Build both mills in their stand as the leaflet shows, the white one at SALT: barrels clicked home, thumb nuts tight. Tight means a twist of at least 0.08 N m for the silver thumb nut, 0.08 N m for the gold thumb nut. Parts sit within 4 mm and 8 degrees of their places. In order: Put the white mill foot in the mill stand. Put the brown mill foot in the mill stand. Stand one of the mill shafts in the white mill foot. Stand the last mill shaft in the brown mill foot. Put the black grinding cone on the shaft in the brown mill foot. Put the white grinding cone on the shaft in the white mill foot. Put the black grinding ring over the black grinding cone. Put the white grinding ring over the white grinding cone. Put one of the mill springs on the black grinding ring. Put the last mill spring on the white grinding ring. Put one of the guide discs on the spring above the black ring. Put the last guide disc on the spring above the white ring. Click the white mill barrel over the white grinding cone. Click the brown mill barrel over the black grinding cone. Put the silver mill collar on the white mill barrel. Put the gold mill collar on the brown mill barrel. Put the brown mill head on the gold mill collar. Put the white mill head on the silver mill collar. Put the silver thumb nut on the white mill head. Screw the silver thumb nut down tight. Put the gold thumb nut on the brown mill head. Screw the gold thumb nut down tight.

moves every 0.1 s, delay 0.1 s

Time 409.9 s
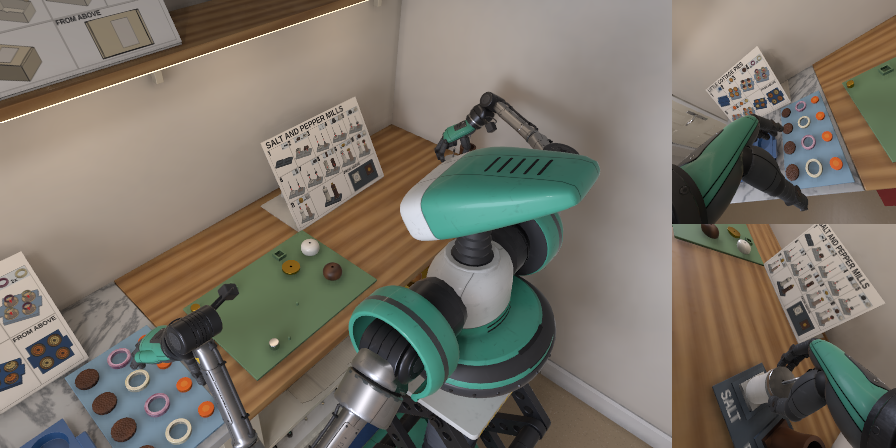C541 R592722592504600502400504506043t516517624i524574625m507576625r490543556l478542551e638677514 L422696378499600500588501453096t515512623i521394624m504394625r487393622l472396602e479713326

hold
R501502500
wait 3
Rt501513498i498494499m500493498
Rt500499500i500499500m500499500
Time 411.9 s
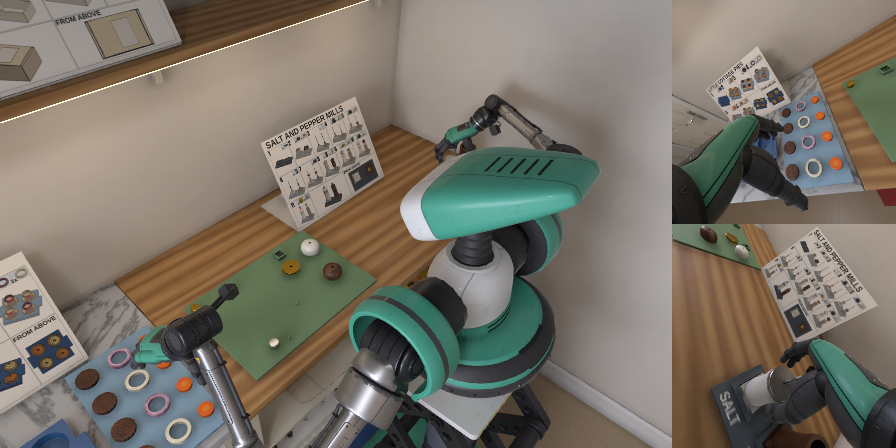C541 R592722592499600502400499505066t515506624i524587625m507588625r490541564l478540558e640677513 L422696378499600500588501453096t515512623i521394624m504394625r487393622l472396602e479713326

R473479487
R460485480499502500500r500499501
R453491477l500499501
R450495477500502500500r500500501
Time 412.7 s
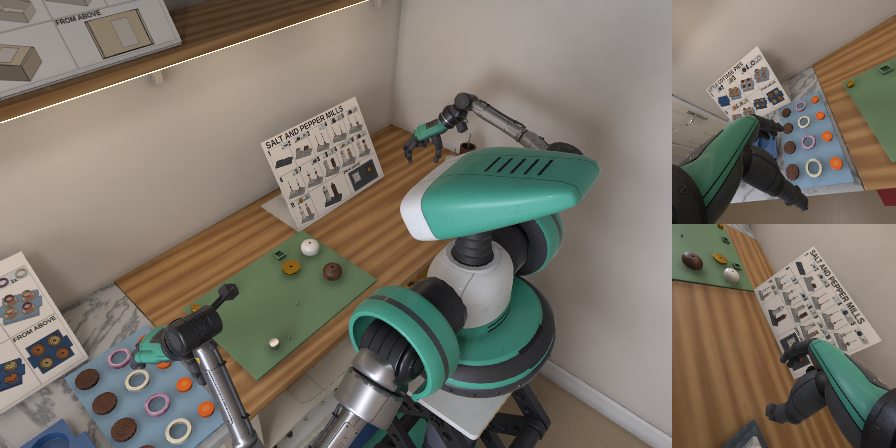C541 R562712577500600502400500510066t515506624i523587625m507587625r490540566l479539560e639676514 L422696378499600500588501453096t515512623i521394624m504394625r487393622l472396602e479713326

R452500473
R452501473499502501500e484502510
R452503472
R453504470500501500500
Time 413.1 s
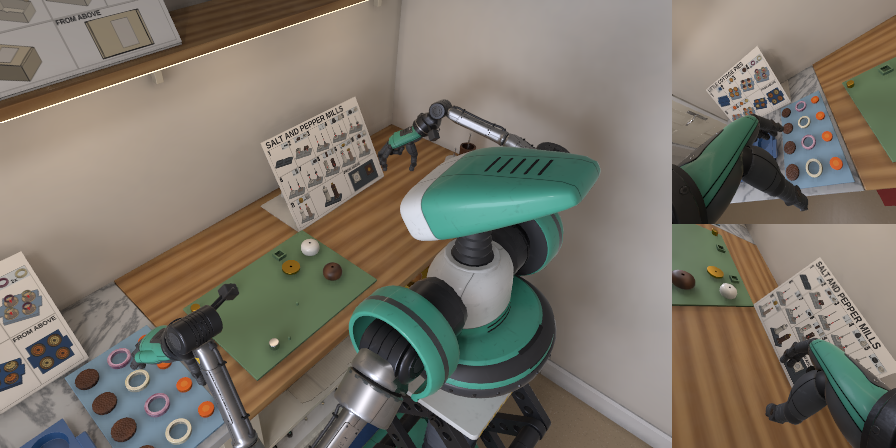C541 R541713565500600501401500512066t515506624i523587625m507587625r490540566l479539560e633678518 L422696378499600500588501453096t515512623i521394624m504394625r487393622l472396602e479713326

R455507469500502500500
R456507468
R456508468500502500500
R456510467
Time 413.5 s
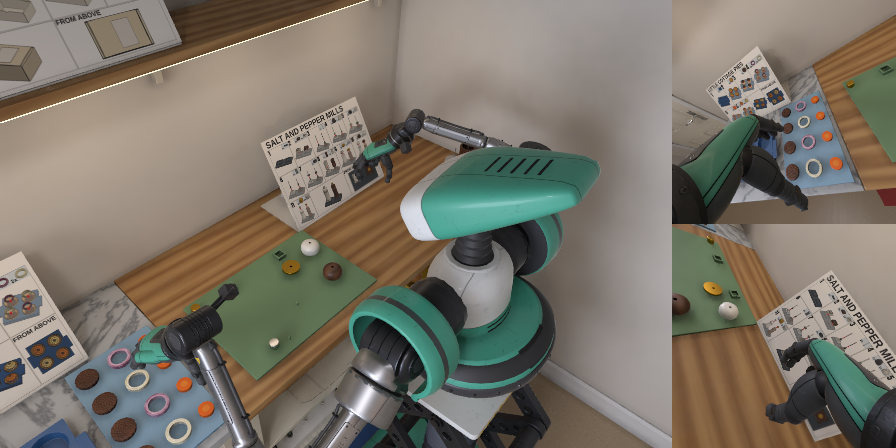C541 R522715552500600501401500515066t515506624i523587625m507587625r490540566l479539560e624680522 L422696378499600500588501453096t515512623i521394624m504394625r487393622l472396602e479713326

R458511466500502501500
R459513465e471506506
R460513464500501500500e469506505
R461515463500502500500e465506504
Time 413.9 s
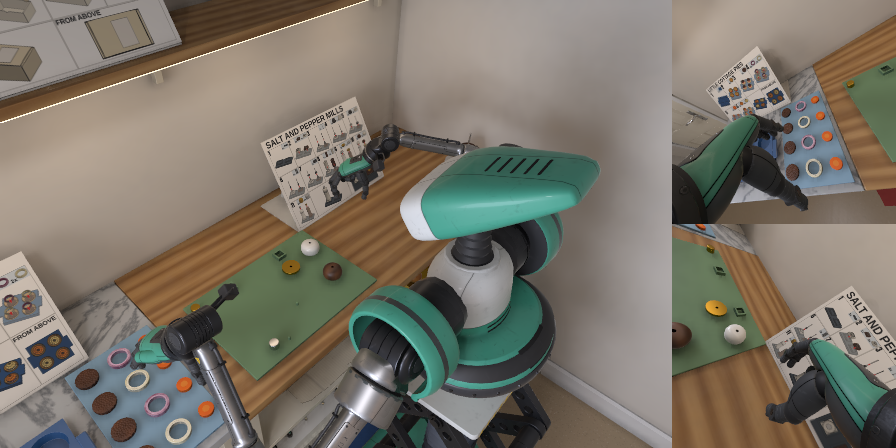C541 R504720538500600500401500517066t515506624i523587625m507587625r490540566l479539560e611684525 L422696378499600500588501453096t515512623i521394624m504394625r487393622l472396602e479713326

R463517463
R463517463
R464518462500502500500
R465519462
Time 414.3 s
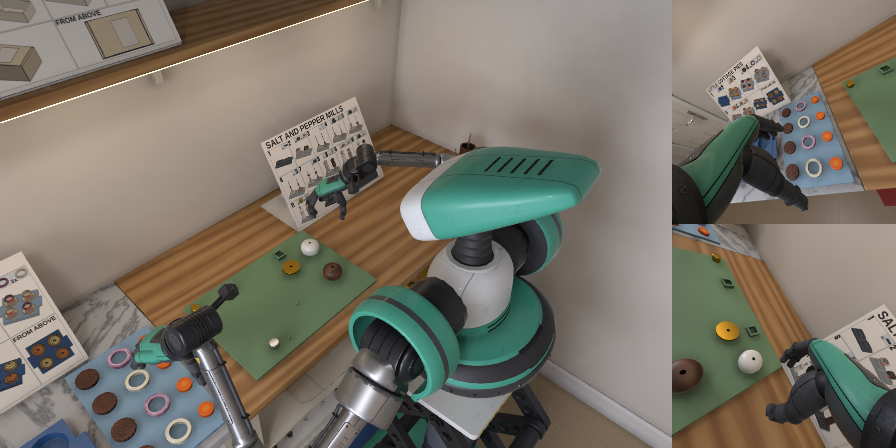C541 R488727523500600500402500519066t515506624i523587625m507587625r490540566l479539560e596687526 L422696378499600500588501453096t515512623i521394624m504394625r487393622l472396602e479713326

R465519462500502501500
R465519462e461508490
R466519462500501500500
R470515468
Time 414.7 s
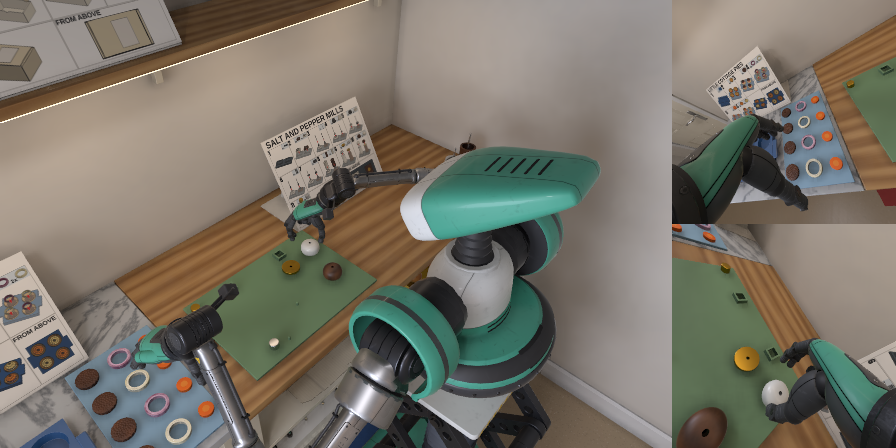C541 R473735506500600500402501522066t515506624i523587625m507587625r490540566l479539560e579692523 L422696378499600500588501453096t515512623i521394624m504394625r487393622l472396602e479713326

R478512476500501501500
R487508486501501501500
R495503494
R499500499
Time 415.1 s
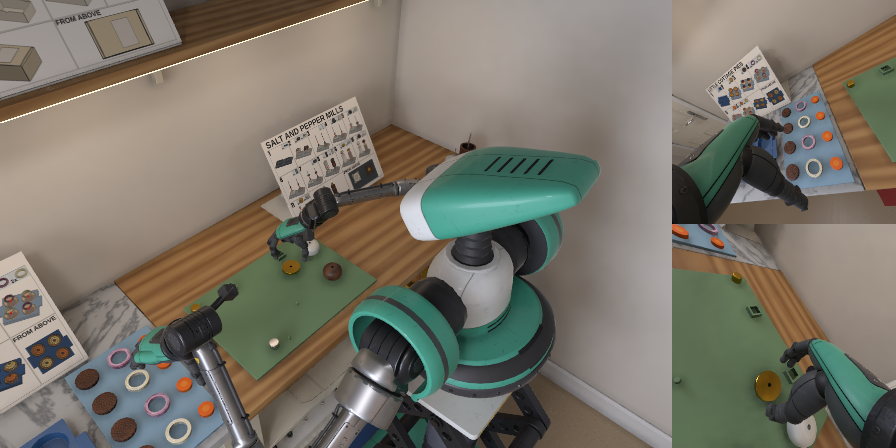C541 R463740496500600500403500523066t515506624i523587625m507587625r490540566l479539560e568694518 L422696378499600500588501453096t515512623i521394624m504394625r487393622l472396602e479713326

hold
hold
hold
R500508500
R500516500499501500500
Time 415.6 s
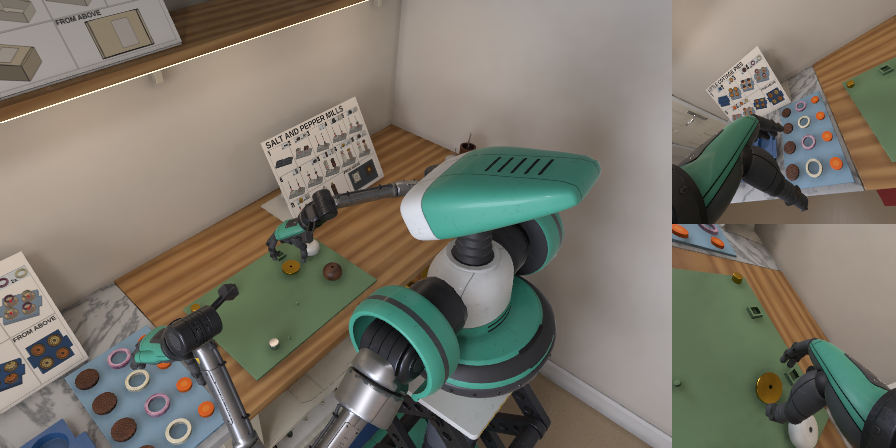C541 R463741495500600500403500523066t515506624i523587625m507587625r490540566l479539560e567695518 L422696378499600500588501453096t515512623i521394624m504394625r487393622l472396602e479713326

R500519500
R500516500
R501514500
R501511500
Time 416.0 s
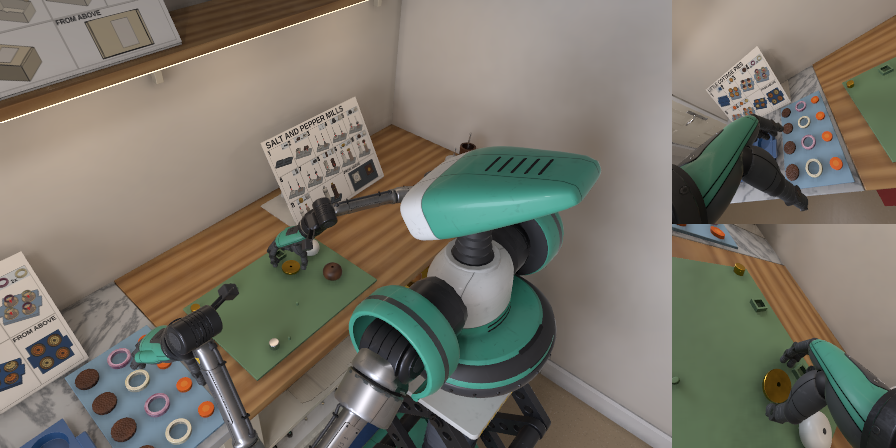C541 R463748495500600499403500524066t515506624i523587625m507587625r490540566l479539560e567698517 L422696378499600500588501453096t515512623i521394624m504394625r487393622l472396602e479713326

hold
R500502500
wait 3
Rt500505500i500495500m500495500
hold
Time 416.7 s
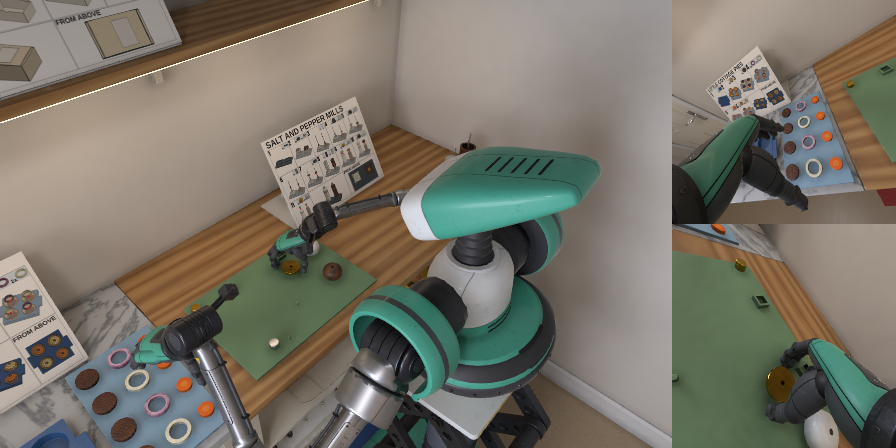C541 R463750495500600499403500524066t515506624i523587625m507587625r490540566l479539560e568699517 L422696378499600500588501453096t515512623i521394624m504394625r487393622l472396602e479713326

Rt500505500i500495500m500495500
Rt500505500i500495500m500495500
Ri500495500m500495500
Rt500504500i500495500m500495500
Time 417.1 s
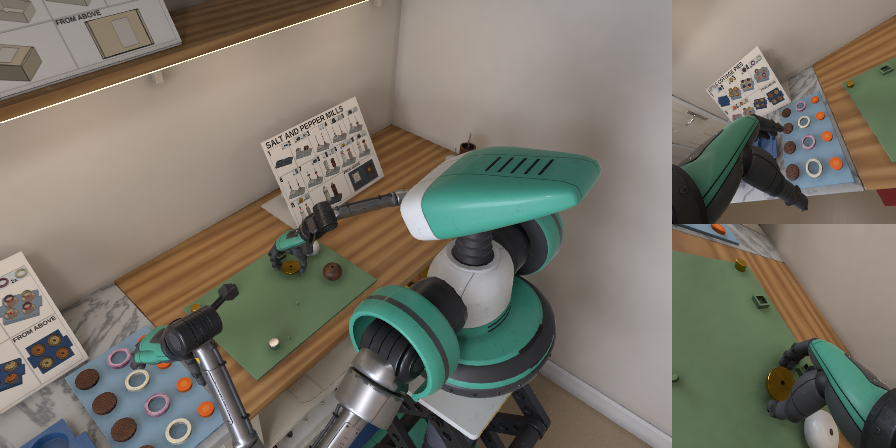C541 R463750495500600499403500524054t515512624i523582625m507581625r490540566l479539560e568699517 L422696378499600500588501453096t515512623i521394624m504394625r487393622l472396602e479713326

Rt500504500i500495500m500496500
Rt500504500i500495500m500496500
Rt500499500i500495500m500501500
Ri500498500
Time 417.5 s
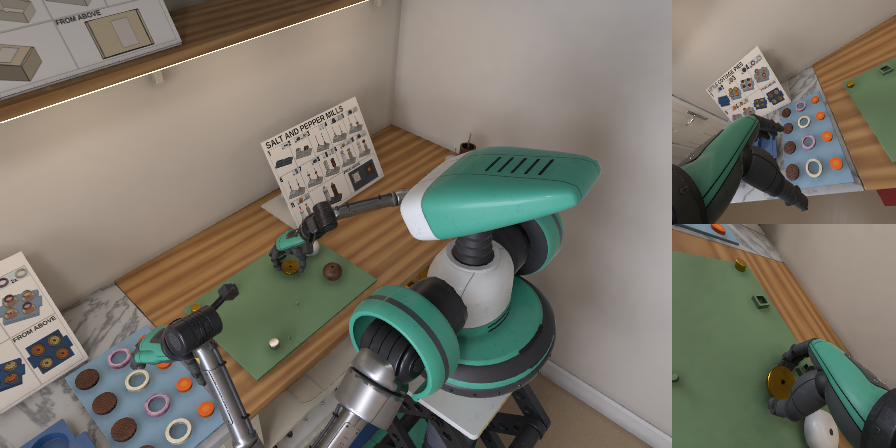C541 R463750495500600499403500524047t515515624i524577626m507577625r490540566l479539560e568699517 L422696378499600500588501453096t515512623i521394624m504394625r487393622l472396602e479713326

R500498500t501510499i500496499m500496499r500500499l500501499
R500496500t502521497i499492499m499490498r500500497l501500497
R500491500t502527494i499487497m499487497l501500497
R500486500r500500497l501501497e499491503
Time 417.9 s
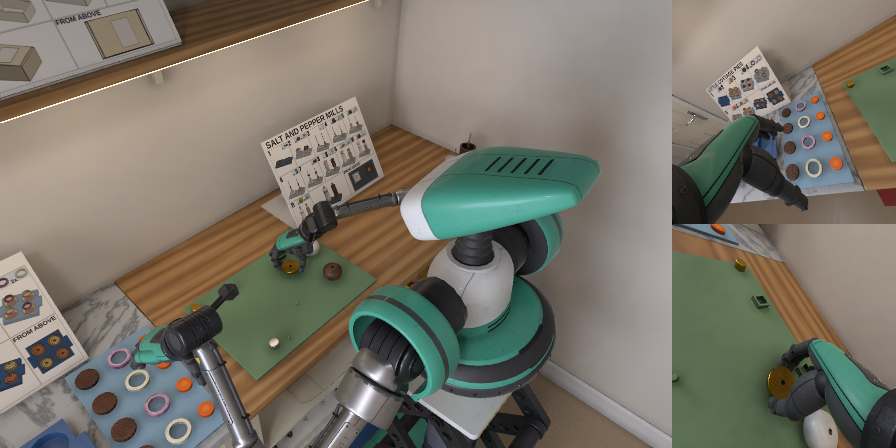C541 R463750495500600499403500524044t515516624i524575625m506577625r490540565l479539558e568699517 L422696378499600500588501453096t515512623i521394624m504394625r487393622l472396602e479713326

R500481500t501526494i498485497m500486496r500500497l501501497
R500478500i498486497r500500497
R500481500r500500497l500500498
R500490500
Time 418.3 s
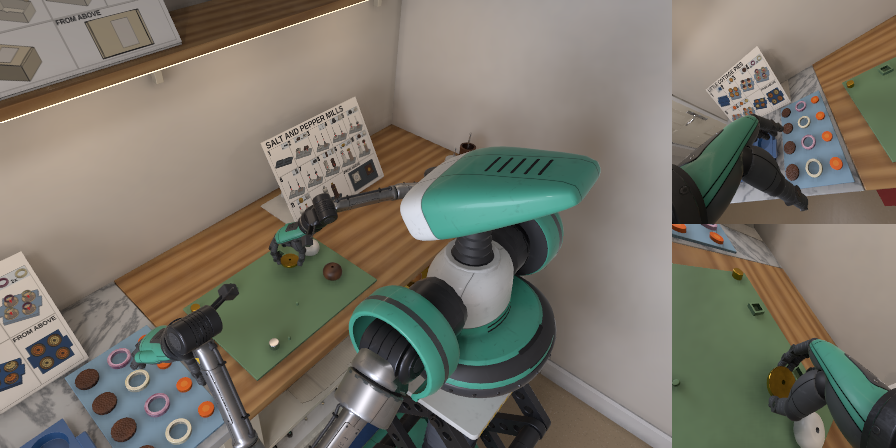C541 R463743495500600499403500524043t515517624i524574625m506576625r490540561l479540555e567695518 L422696378499600500588501453096t515512623i521394624m504394625r487393622l472396602e479713326

Rr500501497l500500498
hold
hold
R507497509500504500500r499501498l500501499
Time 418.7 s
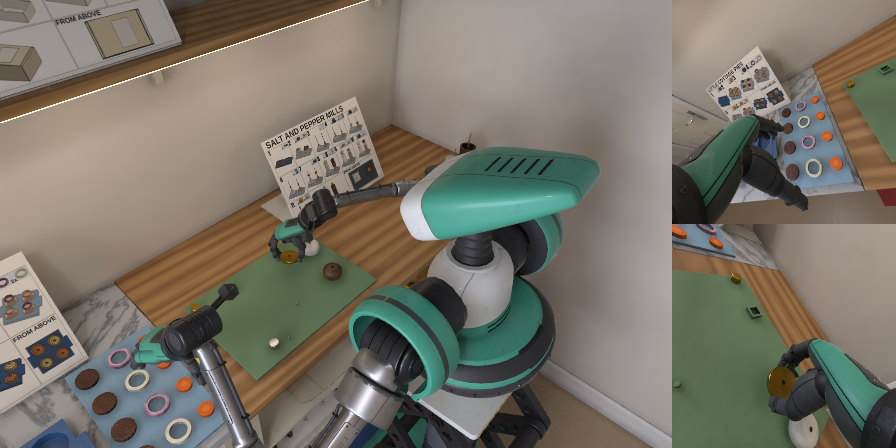C541 R463740495500600499403500524043t515517624i524574625m506576625r490541558l479540553e567694518 L422696378499600500588501453096t515512623i521394624m504394625r487393622l472396602e479713326

R515493520500508500500
R524489533500513500500
R529487541501516500500r500502499l500501499e528491512
R531486545501518500500e529490511
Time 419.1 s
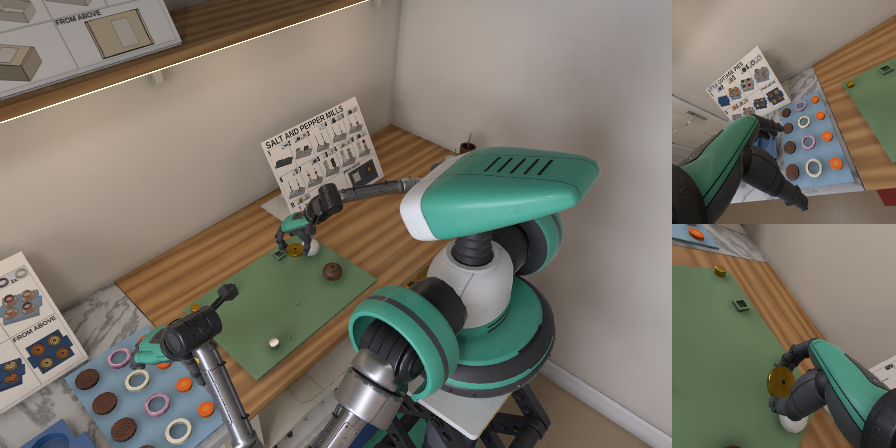C541 R468738503500600499406500534043t515517624i524574625m506576625r490542556l478541552e573694521 L422696378499600500588501453096t515512623i521394624m504394625r487393622l472396602e479713326

R532485546500518499500e529490509
R532485546500518499500e528491507
R532485545500518499500e527491506
R531486545500518500500e525491505
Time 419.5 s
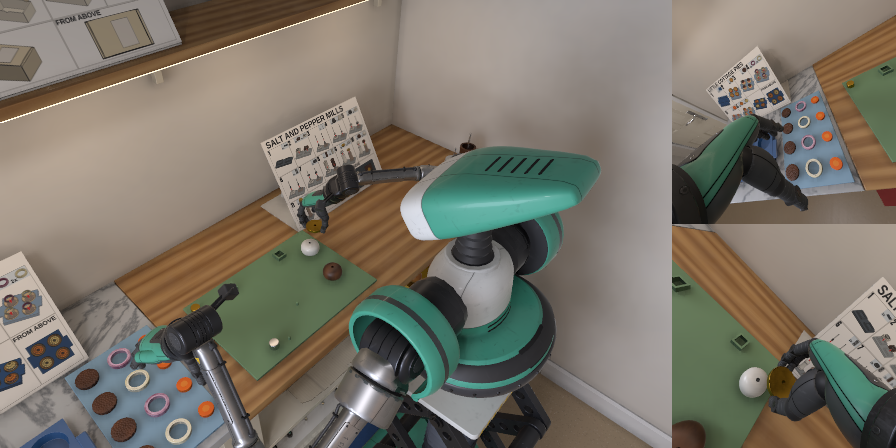C541 R481732522500600500418500557043t515517624i524574625m506576625r490543556l478542551e586690525 L422696378499600500588501453096t515512623i521394624m504394625r487393622l472396602e479713326

R532486545501518499500
R533486545501518499500
R533485544501518499500
R535485543500518499500
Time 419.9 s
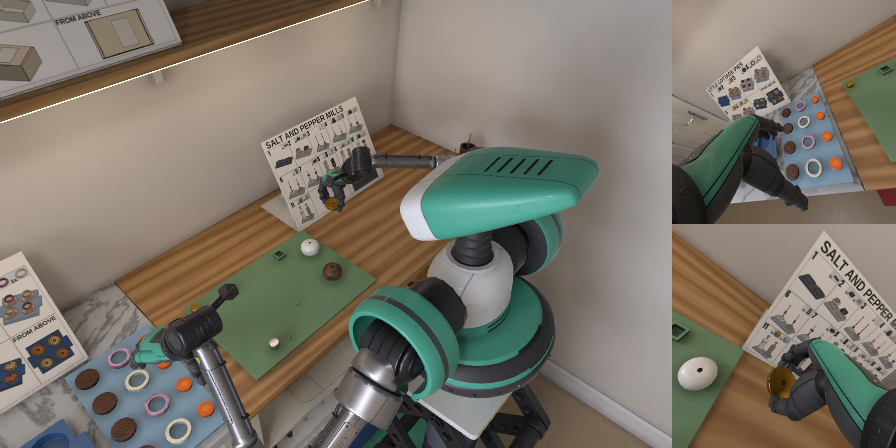C541 R495726541500600500436500577043t515517624i524574625m506576625r490543556l478542551e596686526 L422696378499600500588501453096t515512623i521394624m504394625r487393622l472396602e479713326

R536486541500518500500
R538487540500519500500e520491499
R540487539501519499500e518489499
R542486537501519499500
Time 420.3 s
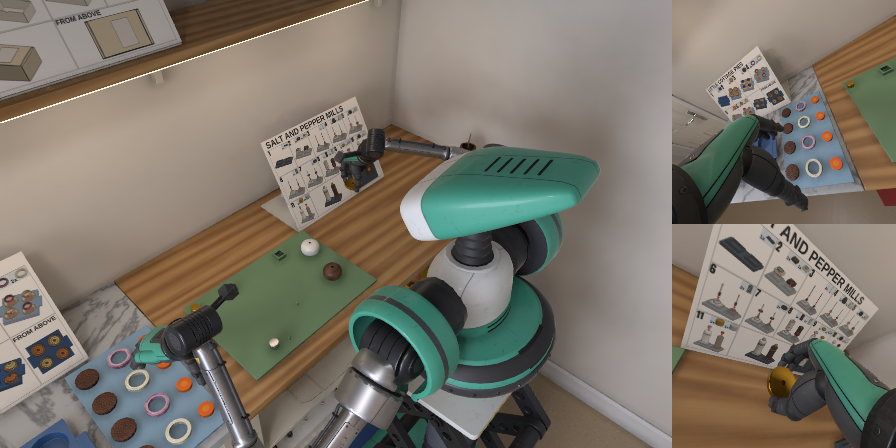C541 R510721559500600500459500591043t515517624i524574625m506576625r490543556l478542551e605684526 L422696378499600500588501453096t515512623i521394624m504394625r487393622l472396602e479713326

R543488535500519499500
R544488534500519499500
R545488532500519499500
R547488530501519499500
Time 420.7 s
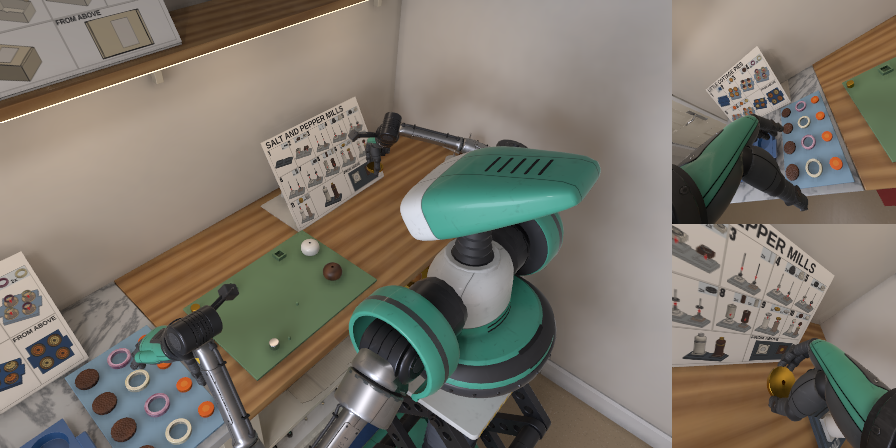C541 R528715574501600500485500599043t515517624i524574625m506576625r490543556l478542551e612681525 L422696378499600500588501453096t515512623i521394624m504394625r487393622l472396602e479713326

R548488528501519499500
R549489527500519499500
R550490525500519500500
R551490523500518500500
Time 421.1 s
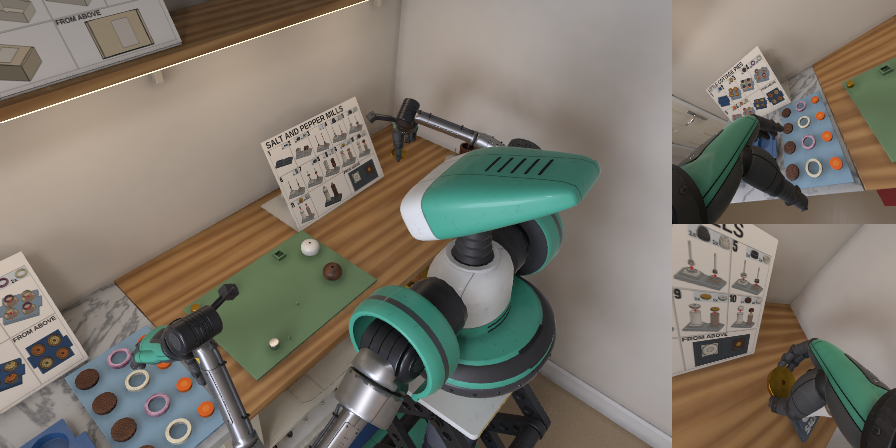C541 R548711587502600499513500599043t515517624i524574625m506576625r490543556l478542551e619679524 L422696378499600500588501453096t515512623i521394624m504394625r487393622l472396602e479713326

R552490521500518499500e514494495
R553490520500519499500e513492495
R553490519500519499500
R552491519500518499500
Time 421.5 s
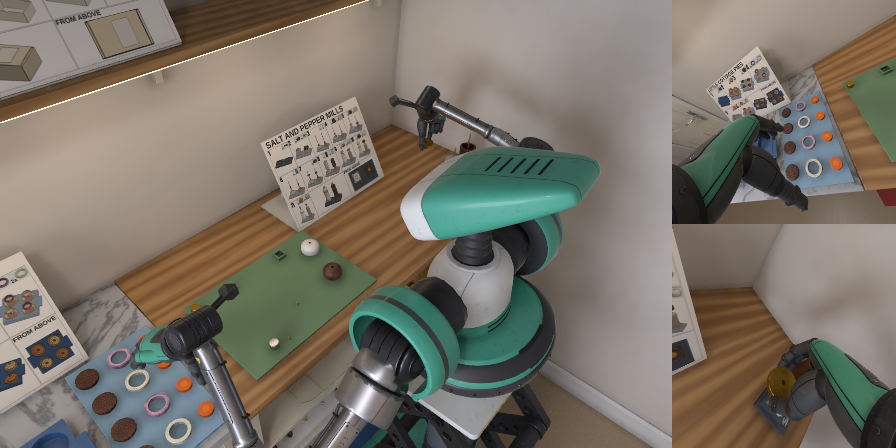C541 R570707596502600499539501592043t515517624i524574625m506576625r490543556l478542551e625677521 L422696378499600500588501453096t515512623i521394624m504394625r487393622l472396602e479713326

R552491519501518499500
R553491519501518499500
R553491519500519499500
R552491519500518499500
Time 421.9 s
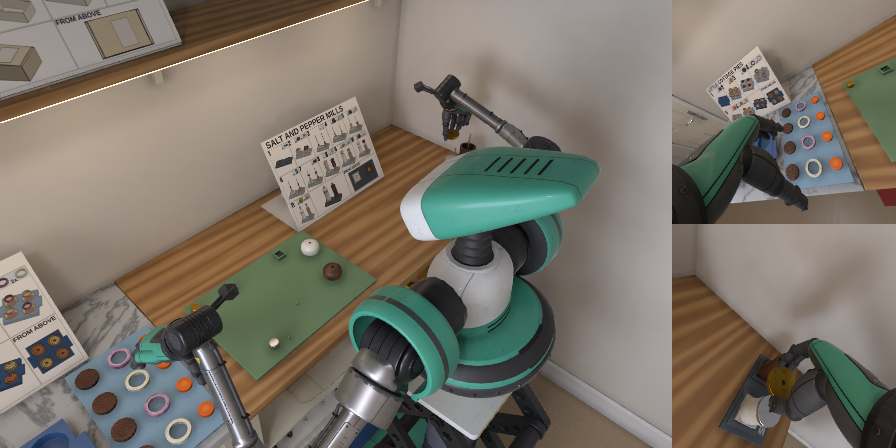C541 R592703604502600498562500578043t515517624i524574625m506576625r490543556l478542551e628676520 L422696378499600500588501453096t515512623i521394624m504394625r487393622l472396602e479713326

R548494518500517499500
R535504512500512499500
R519513506501507499500
R507511503
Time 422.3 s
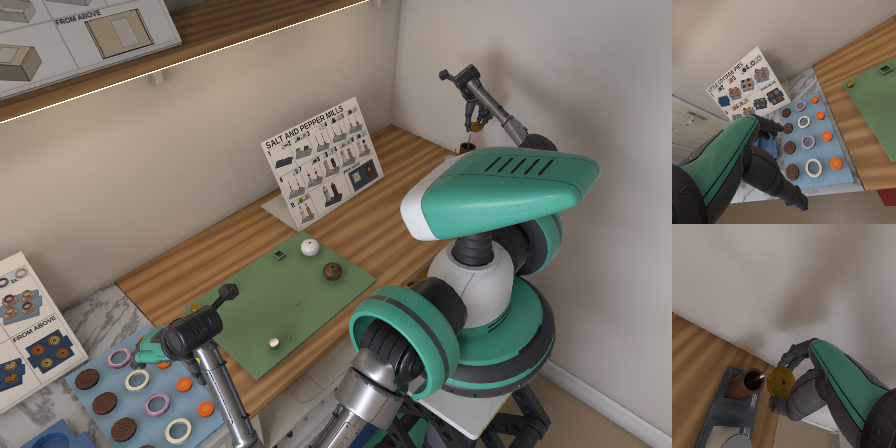C541 R612702611501600497579501562043t515517624i524574625m506576625r490543556l478542551e625675522 L422696378499600500588501453096t515512623i521394624m504394625r487393622l472396602e479713326

hold
R499499500500500500500
R499499499
hold
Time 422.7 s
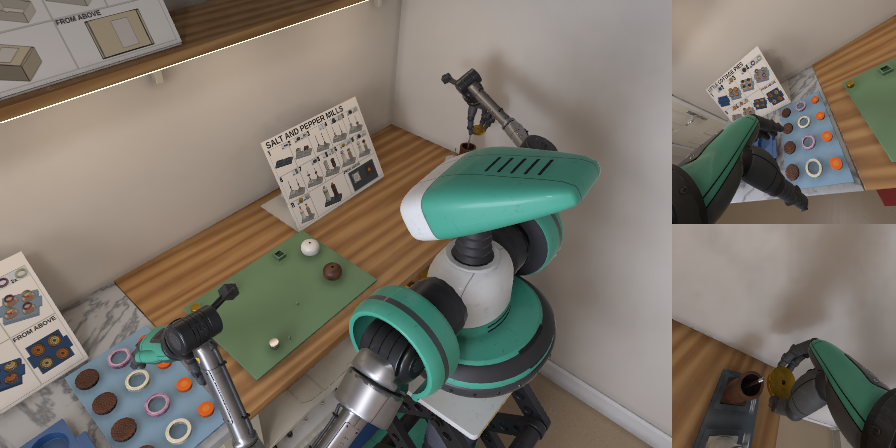C541 R613705612502600498580500559043t515517624i524574625m506576625r490543556l478542551e625676521 L422696378499600500588501453096t515512623i521394624m504394625r487393622l472396602e479713326

hold
Rt500526493
hold
R499500501
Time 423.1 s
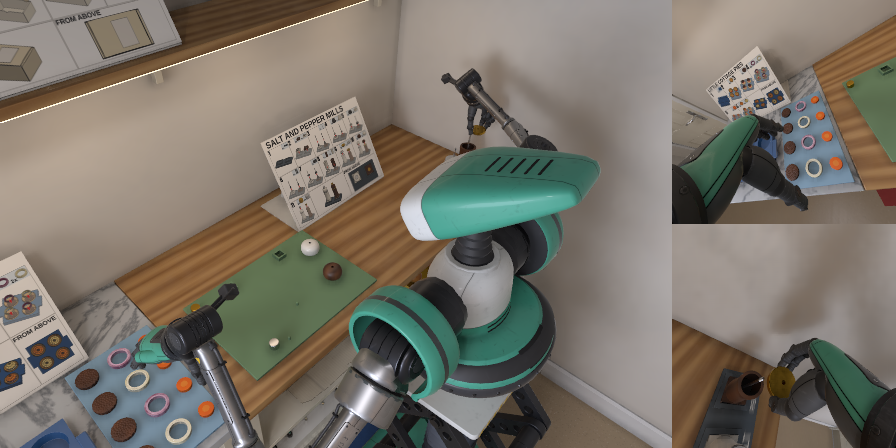C541 R613704612502600498580500559043t514517624i524574625m506576625r490543556l478542551e625676521 L422696378499600500588501453096t515512623i521394624m504394625r487393622l472396602e479713326

R496501505
R493502509501500499500t503526494
R491503511
R491503510
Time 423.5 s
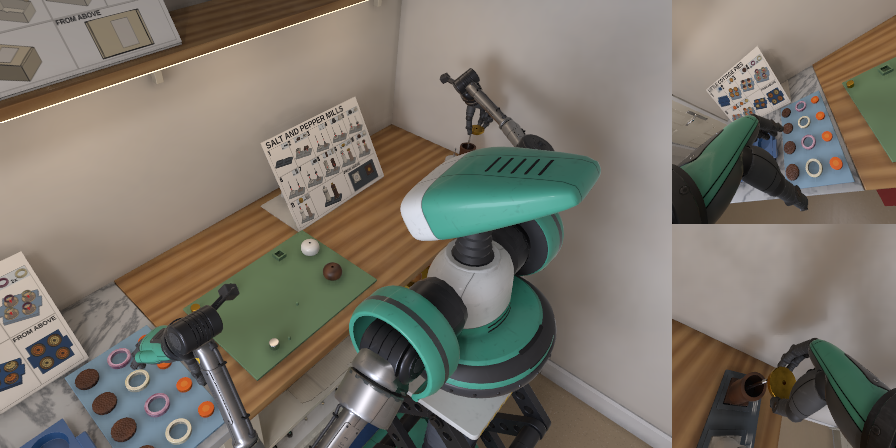C541 R612705614502600498580499559043t513517624i524574625m506576625r490543556l478542551e622676523 L422696378499600500588501453096t515512623i521394624m504394625r487393622l472396602e479713326

R494504506
R498504502
R501506500501499500500
R501507500
